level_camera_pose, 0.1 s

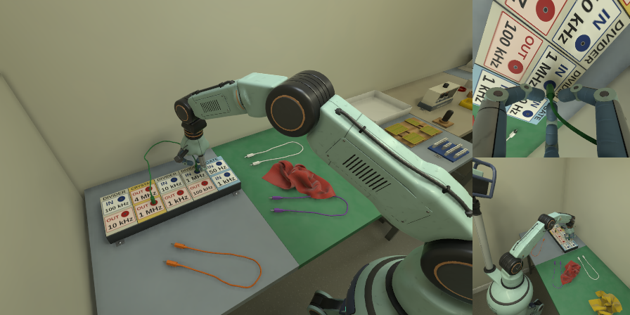R -138 599 635, -5 99 9, -56 -10 83, 19, tips 0 -20 131, 16 11 131, -10 7 131. Base. Camera 671, 1 66 75, 100 -1 0
R466650409495599509444490583019t500500500i500500500m500500500 B500500500

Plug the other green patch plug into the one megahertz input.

R465649409497600507444493583023t500500501i500499501m494502501
